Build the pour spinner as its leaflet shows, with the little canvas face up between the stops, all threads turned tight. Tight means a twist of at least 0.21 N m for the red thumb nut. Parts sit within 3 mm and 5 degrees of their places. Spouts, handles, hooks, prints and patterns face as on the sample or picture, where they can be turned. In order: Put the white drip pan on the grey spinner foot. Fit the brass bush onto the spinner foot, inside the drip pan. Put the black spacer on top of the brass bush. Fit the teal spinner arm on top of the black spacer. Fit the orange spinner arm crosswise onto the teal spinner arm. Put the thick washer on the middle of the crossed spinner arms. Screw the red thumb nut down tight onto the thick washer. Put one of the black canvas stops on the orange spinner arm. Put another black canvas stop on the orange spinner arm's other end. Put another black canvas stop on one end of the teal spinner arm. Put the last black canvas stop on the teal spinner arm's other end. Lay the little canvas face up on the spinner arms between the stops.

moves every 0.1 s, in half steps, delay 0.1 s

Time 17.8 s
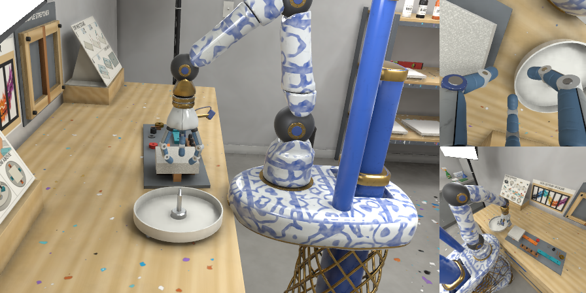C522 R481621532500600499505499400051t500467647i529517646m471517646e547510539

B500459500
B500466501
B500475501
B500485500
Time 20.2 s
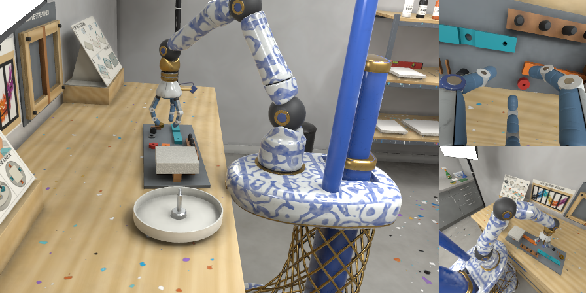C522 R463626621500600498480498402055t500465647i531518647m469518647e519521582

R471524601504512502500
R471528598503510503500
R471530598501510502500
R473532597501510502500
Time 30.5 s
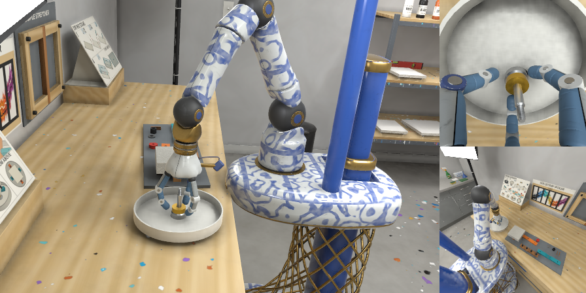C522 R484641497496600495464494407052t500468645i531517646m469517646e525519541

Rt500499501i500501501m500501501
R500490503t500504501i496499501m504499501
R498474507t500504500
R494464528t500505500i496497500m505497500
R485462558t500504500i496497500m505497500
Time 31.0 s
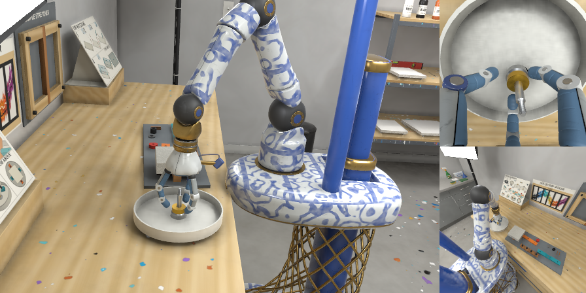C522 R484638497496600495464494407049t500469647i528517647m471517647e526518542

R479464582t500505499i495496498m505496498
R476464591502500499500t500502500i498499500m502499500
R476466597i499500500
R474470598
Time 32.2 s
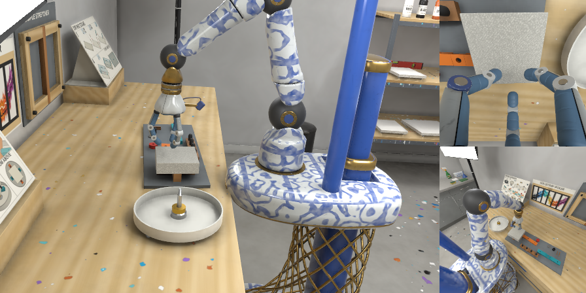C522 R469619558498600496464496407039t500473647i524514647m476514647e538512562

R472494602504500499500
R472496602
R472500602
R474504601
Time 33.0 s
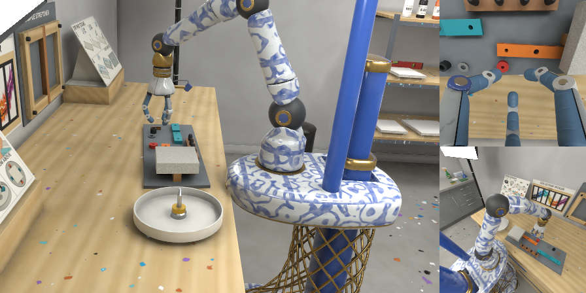C522 R458619604499600498464498407039t500473647i524514647m476514647e524518575

R473532597503502500500
R473538594
R475546590
R478554587
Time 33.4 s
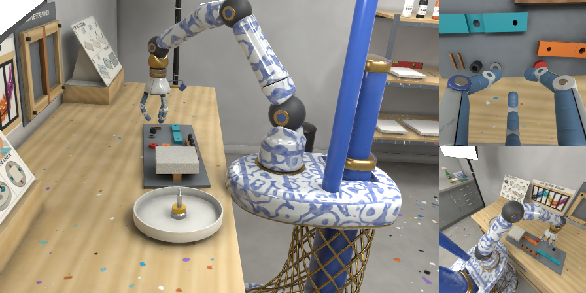C522 R452626626500600499463499407039t500473647i524514647m476514647e513527587

R479552573
R485542551
R491526530
R496510511
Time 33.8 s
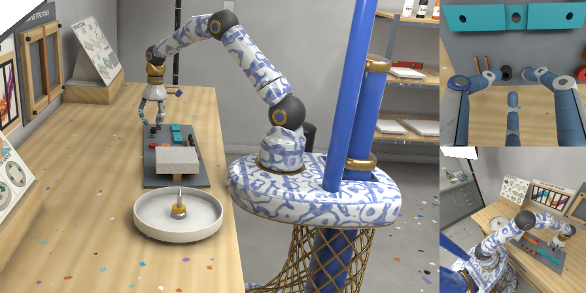C522 R448636642500600499463499407039t500473647i524514647m476514647e506538597

hold
hold
hold
R497504500502500499500
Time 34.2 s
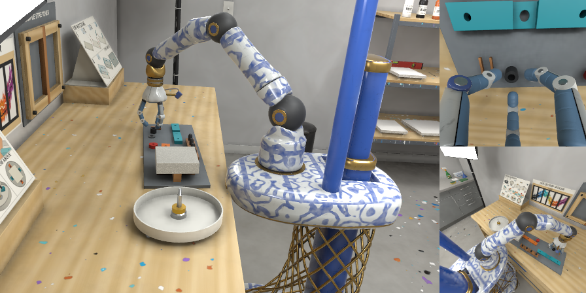C522 R448638644499600500463500407039t500473647i524514647m476514647e505539598

R497508500
R497510500
R499512498
R499520498
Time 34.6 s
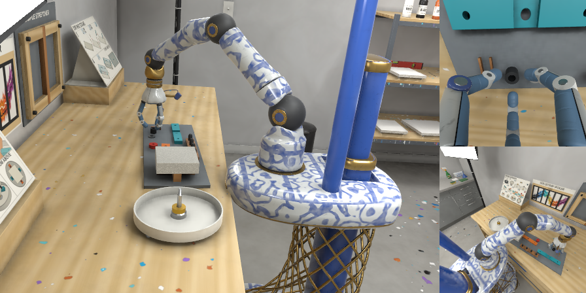C522 R447639644500600500463500407039t500473647i524514647m476514647e504540598

R500526500
R500518500
hold
hold
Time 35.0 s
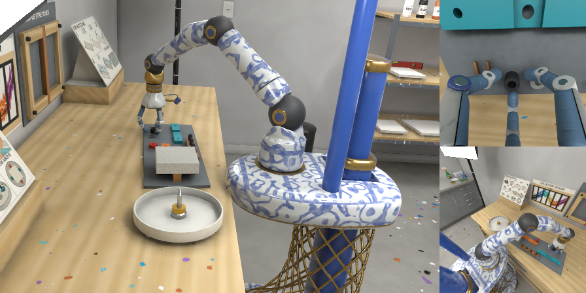C522 R447644644500600500463500407039t500473647i524514647m476514647e503542599

Rt500503500i498499500m503498500
Rt500508500i493496500m508495500
Rt500512500i490494500m511494500
Rt500510500i490494500m510494500
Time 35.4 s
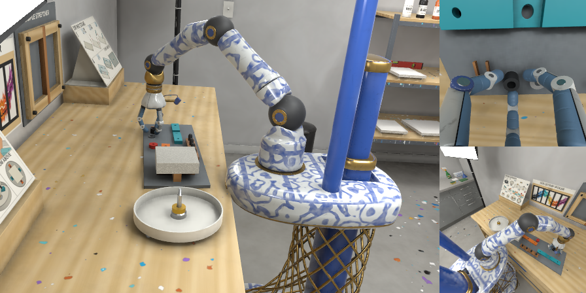C522 R447644644500600500463500407030t500478647i521512647m480512647e503542599

Rt500506498i493496497m507496497
Rt500511494i485491491m515491491
Rt500519489i477486484m524486483
Rt500520488i476486483m525486482
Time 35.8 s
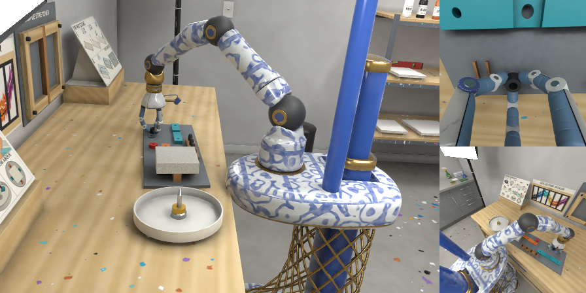C522 R447644644500600500463500407018t500484646i515509646m485508646e503542599

Rt500519489
Ri477486484
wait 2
R502478499
R502456490
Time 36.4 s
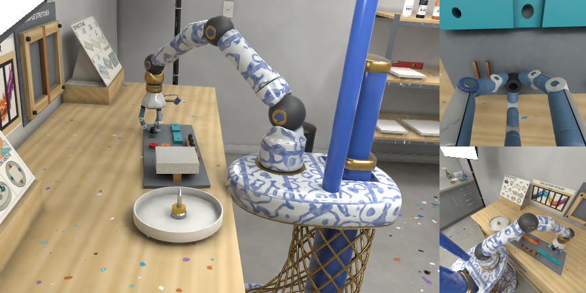C522 R447644644500600500463500407017t500484645i515509645m486508646e503542599

R509442464
R515438439
R520446420
R523456407
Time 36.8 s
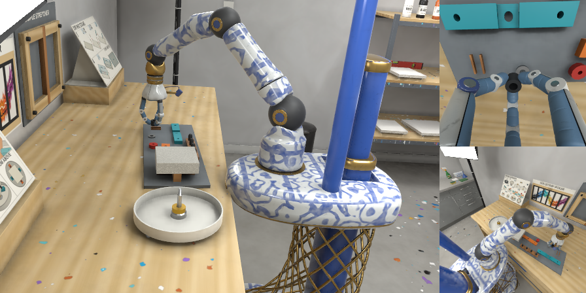C522 R449632637500600501463500407017t500484645i515509645m486508646e508533593

R524466403
R526474399
R526480399
R525482397499498498500
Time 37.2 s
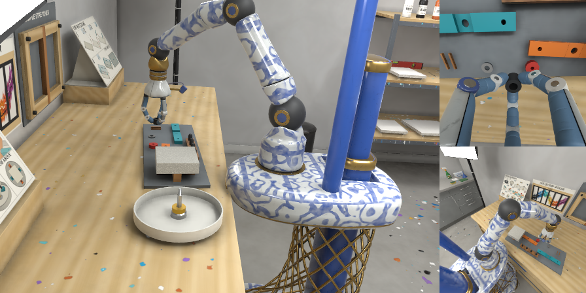C522 R454625615499600501463500407017t500484645i515509645m486508646e517522581

R525484397
R527488396
R526490399
R525492397
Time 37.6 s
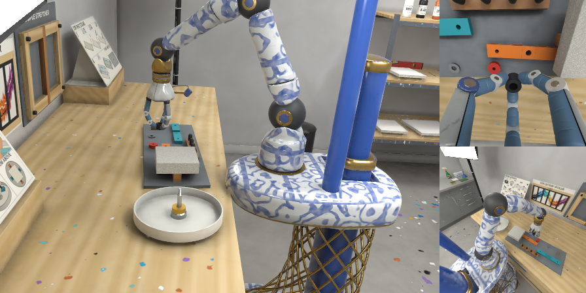C522 R460621593499600501464500407017t500484645i515509645m486508646e526516571

R525492397
R526494399499500498500
R527496396
R525496397
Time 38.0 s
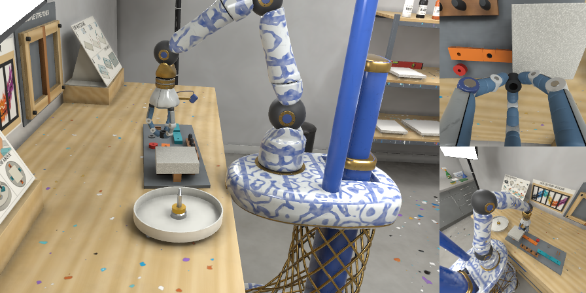C522 R465620570499600501464500407017t500484645i515509645m486508646e534513564

R526498399499500498500
R526500399
R524500399
R524500399
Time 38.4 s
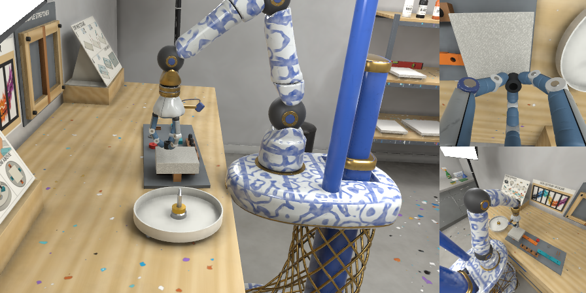C522 R471619547500600501464501407017t500484645i515509645m486508646e538512559

R525502397
R526504399
R526504399
R526504399
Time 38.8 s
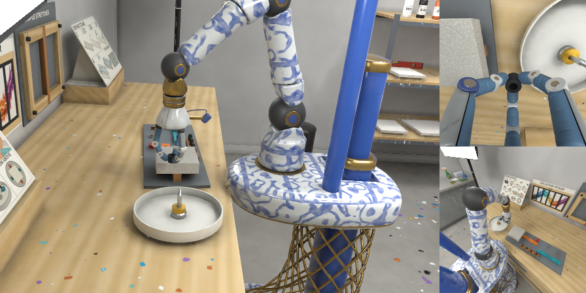C522 R476620524500600501464501407017t500484645i515509645m486508646e537512555

R525506397
R523510404
R520510422
R513510446
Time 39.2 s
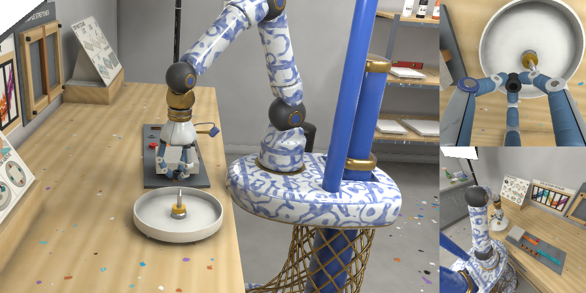C522 R481621502500600501464501407017t500484645i515509645m486508646e532515548

R506506472
hold
hold
hold
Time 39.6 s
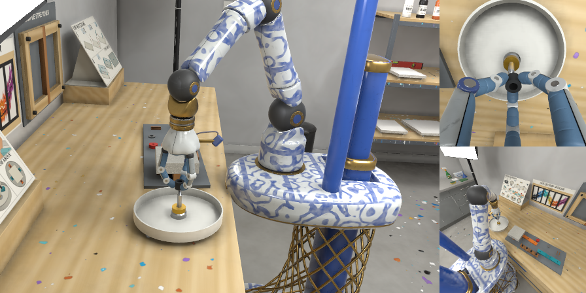C522 R483623494500600500464500407017t500484645i515509645m486508646e530516544

R500502503
R501504504
R501504504
R500506503
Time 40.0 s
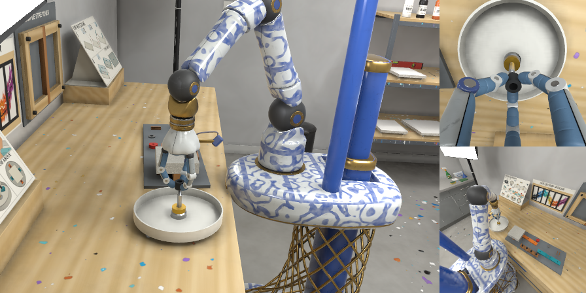C522 R483623494500600500464500407017t500484645i515509645m486508646e530516544

R500512503
R500522503
R500542500
R500556500i478485485m524487484
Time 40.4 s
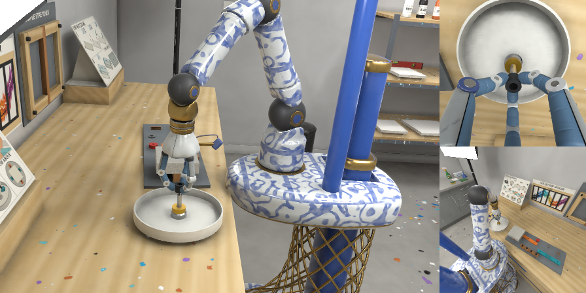C522 R483626495500600500464500407017t500484645i515509645m486508646e528517544

R500550500
R500536500e488512482
R500518500500500500500
hold
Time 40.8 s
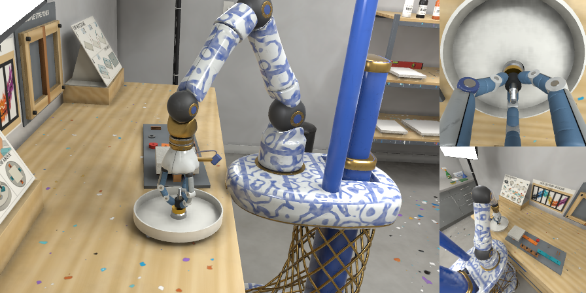C522 R483637495500600500464500407017t500484645i515508645m486508646e524520540

hold
hold
R500500500
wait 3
R500500500
hold
Ri476487485
hold
hold
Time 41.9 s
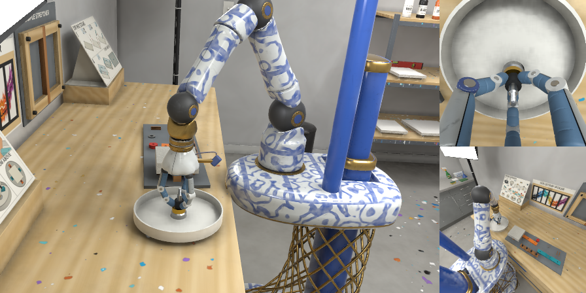C522 R483637495500600500464500407017t500484645i515508645m486508645e524520540

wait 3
Rt500516492i481488488m519489488
Rt500506497i492495496m508496496
Rt500499500i500501500m499500500
Rt500499500i501501500m499501500
Rt500498500i501501500m499501500
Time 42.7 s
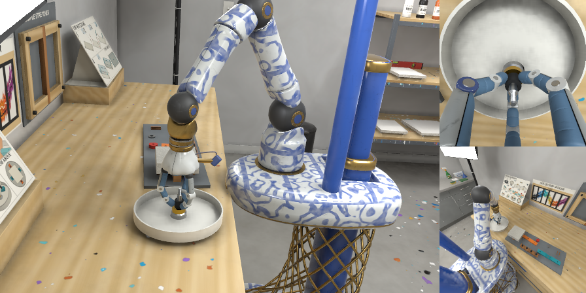C522 R483637495500600500464500407020t500483646i516509646m485509646e524520540

Rt500498500i502501500m499501500
Rt500495500i504502500m496503500
Rt500494500i505503500m495503500
Ri503502500
Rt500497501i502501501
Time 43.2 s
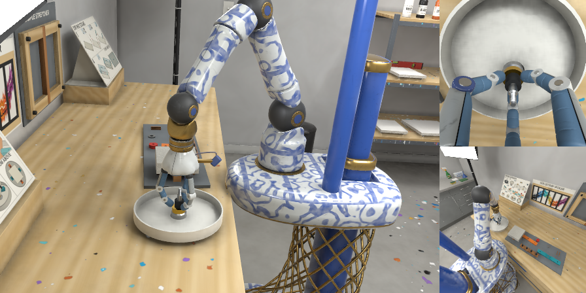C522 R483637495500600500464500407029t500478646i520511646m481511646e524520540

R500496500t500497501i503501501m496502501
R500480500t500492501i507504501m492504501
R498458504t500487500i511507500m488507500
R498438520500504500500i510506500m490506500
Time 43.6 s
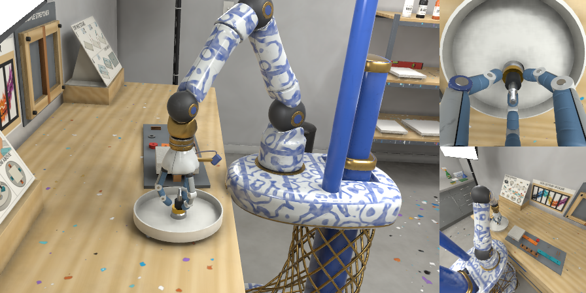C522 R483635495500600500464500407038t500473647i524513647m477514647e525519540

R495426538500510500500
R493434565502512499500t500497500
R491454584502512499500
R488472597500516500500
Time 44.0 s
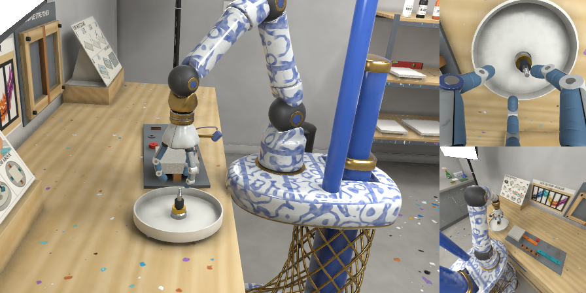C522 R482621503500600500458500409060t500462647i533519647m467519647e534514548

R488484603500518500500
R487492605502518499500
R487498605502518499500
R489504604503520500500
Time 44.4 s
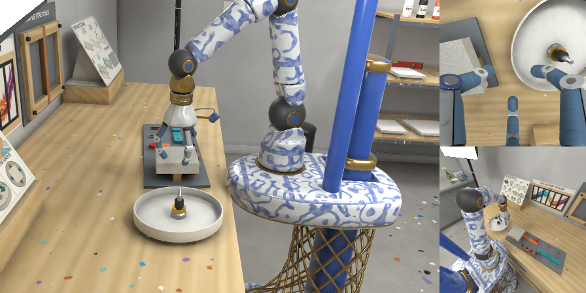C522 R480616526500600499447499415061t500461647i533519647m467519647e543511556

R488506603503520500500
R485508602502520499500
R486512604502522499500
R487514605503524500500
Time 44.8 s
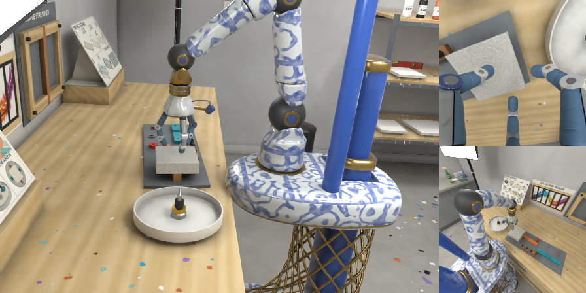C522 R477618549500600499435500424061t500461647i533519647m467519647e545511560

R488516603503524500500
R488518603501522502500
R486518601501522502500
R488518603503522500500
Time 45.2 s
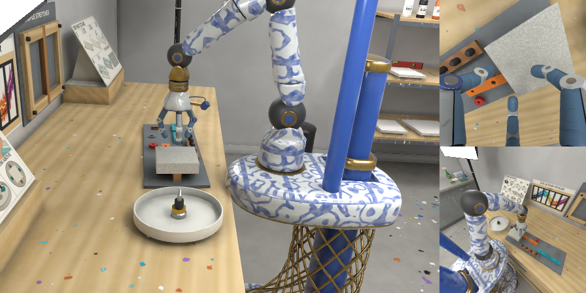C522 R475621572500600499422500437061t500461647i534519647m467519647e541511563

R485520602503522500500
R486522601500522500500
R486522601500522500500
R488522603503522500500
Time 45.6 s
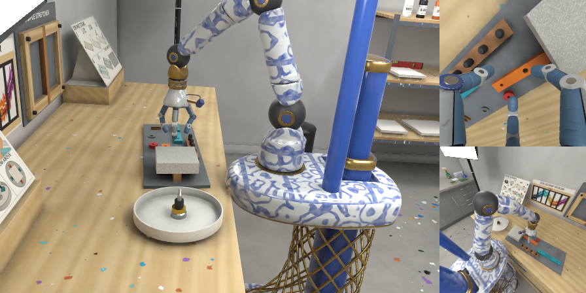C522 R472626595500600499413500451061t500461647i534519647m467519647e532514569

R488522600503520500500
R488522600501520502500
R488524603501518502500
R486524601501518502500
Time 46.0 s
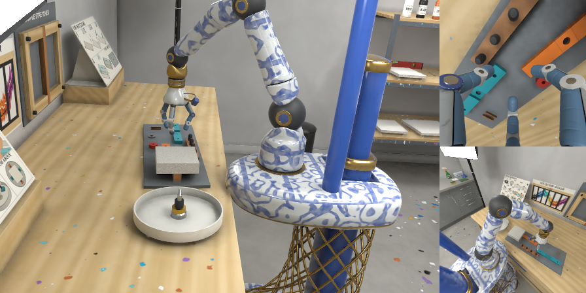C522 R470630617500600499406500466061t500461647i534519647m467519647e522519578

R486526601501516502500
R488526600501514502500
R488524597503512500500
R490520580503510500500
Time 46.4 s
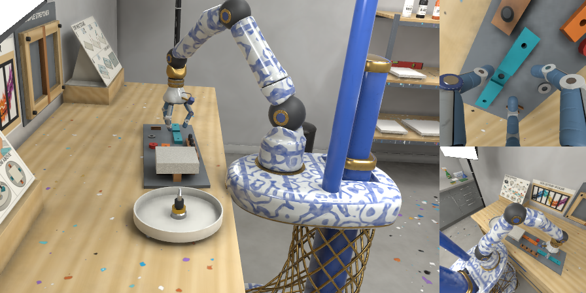C522 R468636640500600499403500477061t500461647i534519647m467519647e513528590

R493516558501508502500
R495506529
hold
R500500500
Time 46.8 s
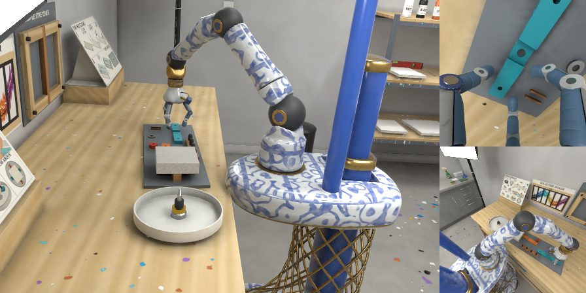C522 R466639653500600500401500483061t500461647i534519647m467519647e509535598

hold
hold
R500506497
R500514497
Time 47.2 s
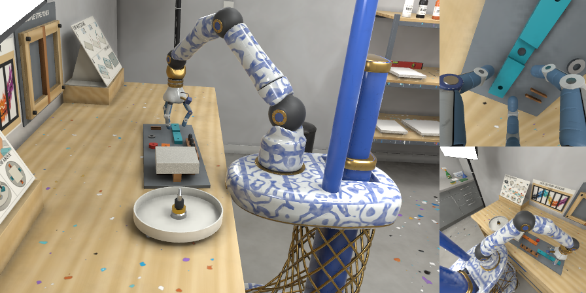C522 R466640653500600500401500483061t500461647i534519647m467519647e509535598

R499522498
R500524500
R500516500
hold
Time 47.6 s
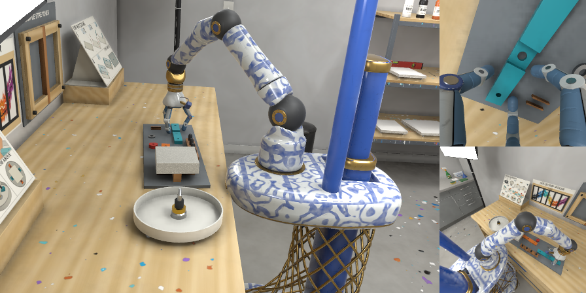C522 R466644653500600500401500483061t500461647i534519647m467519646e508537599

Rm499500500
Rt500502500i498499500m501499500
Rt500508500i493496500m506496500
Rt500512500i489494500m510494500
Rt500512500i489494500m510494500
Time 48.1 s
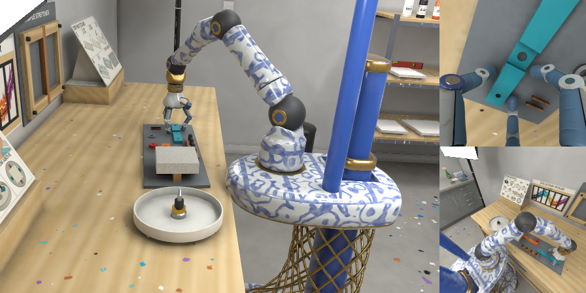C522 R466644653500600500401500483055t500465647i531518647m469518646e508537599

Rt500513500i489494500m510494500
Rt500512499i490494499m510494500
Rt500505498i496497498m503498498
R497504500t500508495i493494495m507495495
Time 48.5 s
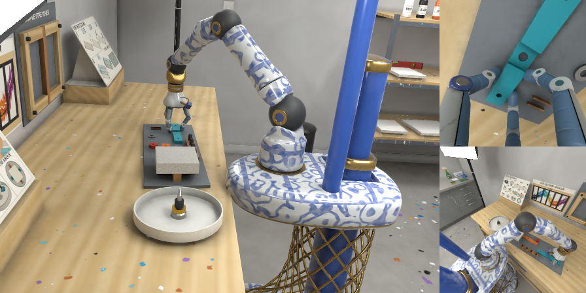C522 R467644653500600500401500483036t500472649i521514648m478514648e508537599

Rt500512494i491492494m509493494
Ri492492495m508493496
Rt500513496i493492496m507493497
Ri493491497m505493498
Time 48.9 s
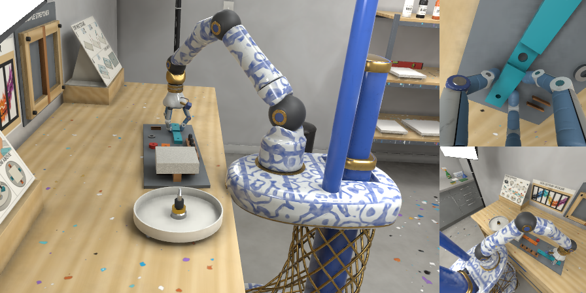C522 R466644653500600500401500483033t500471647i518513645m482512645e508537599

Ri494491497m504492498
R500498500
R499482498
R499462493t500514495i495490496m504492497
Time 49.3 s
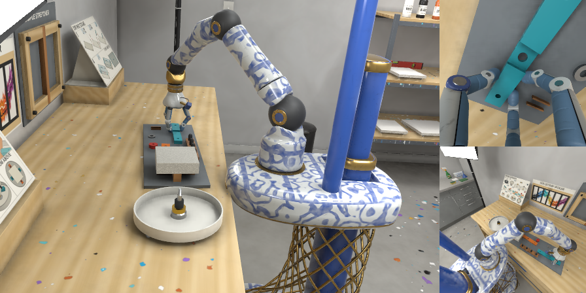C522 R466644653500600500401500483032t500471647i518512645m481512645e508537599

R505442471
R507434442499500498500
R508440421499502498500
R510454410i496490496m503491497
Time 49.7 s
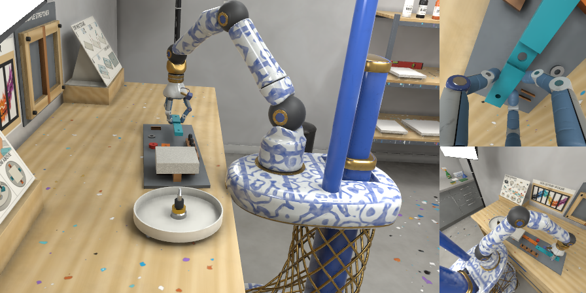C522 R467631644500600500401500483032t500471647i518512645m482512645e513530592

R512464403497502497500
R512470400
R511476399497502497500i497490497m502492498
R512480397
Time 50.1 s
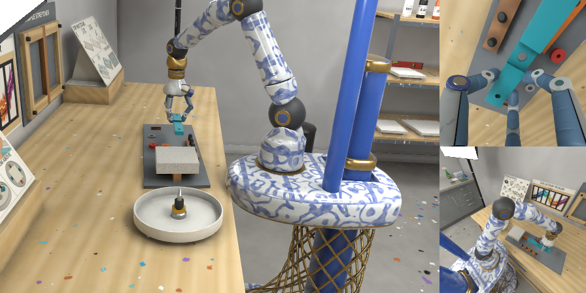C522 R469624623501600500401500485032t500471647i518512645m481512645e521520580

R512484397497502497500
R512486397497504497500i490494495m508494496
R511488399496504498500
R512490397496502498500
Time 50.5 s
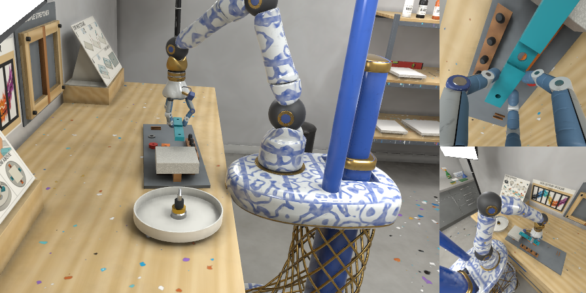C522 R472621600502600499401501488032t500471647i518512645m482512645e530515570

R512492397497502497500i494492496
R512494397497502497500
R511494396496502498500
R512494397496504498500
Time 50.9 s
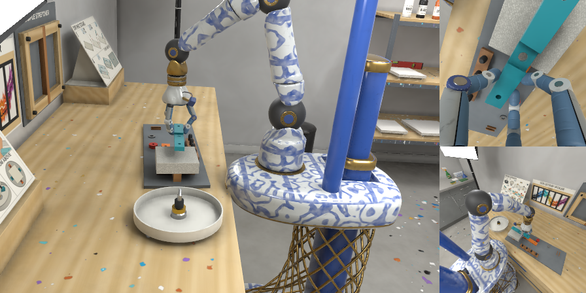C522 R474619577503600498401502489030t500472647i516513644m483513644e538512564

R512496397t500513496i494492497m506493497
R511498399497502497500
R512500397496502498500
R511500399497504500500
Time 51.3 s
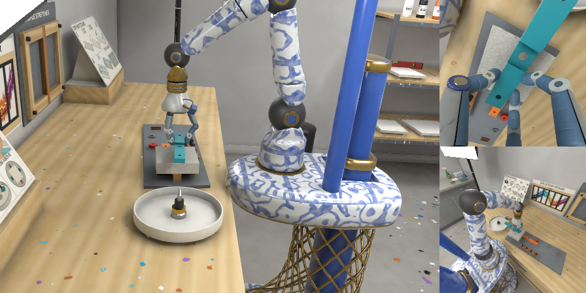C522 R476619554504600497400504491030t500472647i516513645m484513644e542511561

R511500399
R511502396496502498500
R512504397496502498500
R511504399
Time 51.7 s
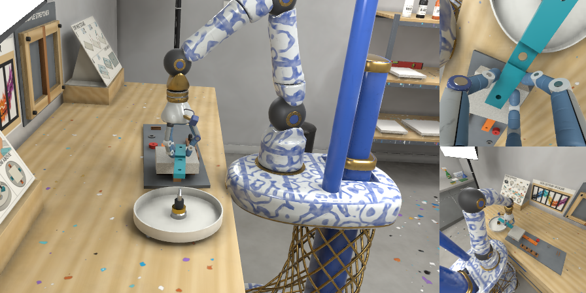C522 R479619531504600495400504494030t500472647i516513645m484513644e541511557

R511506399497502500500
R512508403
R508508421
R504510445497500500500
